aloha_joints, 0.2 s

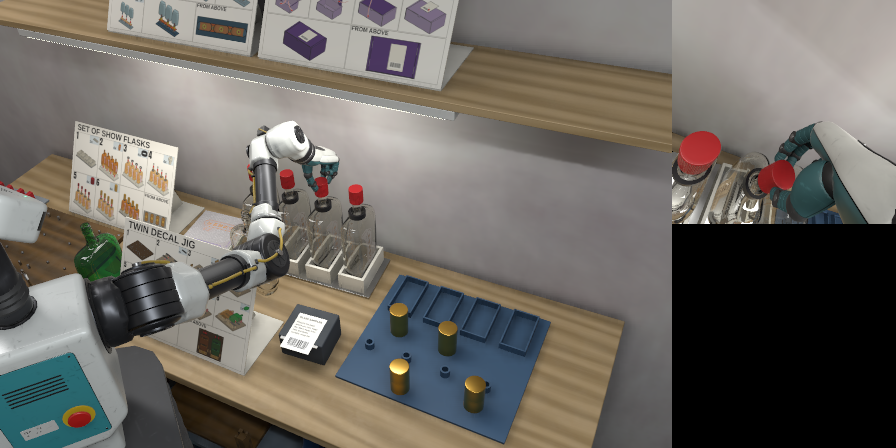R joints 41 42 64 7 -82 41, 503 -652 305, 0 0 -100, 46 -89 0, 27, tips 12 26 124, 24 68 125, 6 68 125, -10 43 56, -22 42 51. Torso joints 450. Base. Camera -814 -246 1328, 72 -24 -65, -38 -92 -8
[0.716, 0.737, 1.117, 0.130, -1.436, 0.721, 0.28, 0.012, 0.026, 0.124, 0.024, 0.068, 0.125, 0.006, 0.068, 0.125, -0.010, 0.043, 0.056, -0.022, 0.042, 0.051, 0.450, 0.000, 0.000, 0.000]

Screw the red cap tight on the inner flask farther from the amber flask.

[0.717, 0.734, 1.111, 0.125, -1.436, 0.723, 0.13, 0.019, 0.052, 0.115, 0.022, 0.055, 0.121, 0.006, 0.055, 0.120, -0.011, 0.043, 0.056, -0.022, 0.042, 0.051, 0.450, 0.000, 0.000, 0.000]
